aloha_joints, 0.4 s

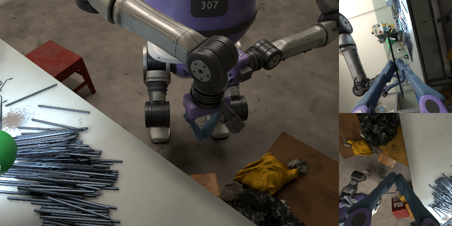R joints 91 11 -97 56 -85 85 30, 616 -89 118, 0 0 -100, 26 -97 0, 0. L joints 31 33 -65 111 -139 4 -89, 441 -51 112, 42 -91 0, 0 0 -100, 3. Torso joints 132. Camera 1015 -197 669, -64 5 -76, 9 100 0
[0.543, 0.572, -1.137, 1.933, -2.433, 0.070, -1.551, 0.03, 1.595, 0.184, -1.700, 0.982, -1.485, 1.483, 0.531, 0.00, 0.132]

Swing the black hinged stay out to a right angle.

[0.543, 0.572, -1.137, 1.932, -2.433, 0.070, -1.551, 0.00, 1.615, 0.209, -1.694, 1.019, -1.476, 1.501, 0.585, 0.17, 0.132]
